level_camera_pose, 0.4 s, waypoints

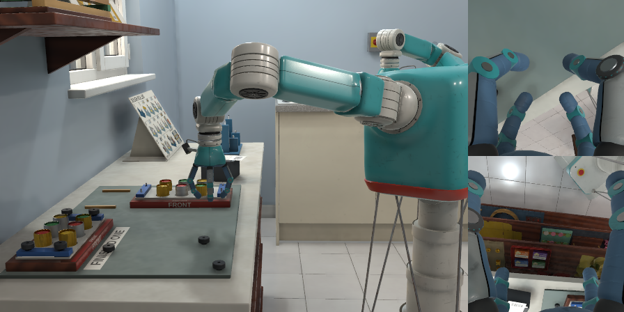R 502 199 1747, 0 100 0, -66 0 -75, 126, tips 0 -73 123, 72 0 123, 0 72 123, -72 0 123. L -67 361 1309, -1 100 1, -3 -1 100, 46, tips 0 30 123, 30 0 123, 0 -30 123, -29 0 123. Base. Camera 457, 0 20 98, 100 2 0
R625550687500600500434500425126t500500500i500500500m500500500r500500500 L483590577499600501497499600046t500500500i500500500m500500500r500500500 B500500500

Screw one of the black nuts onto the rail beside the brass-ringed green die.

L481592552500600500453500588046
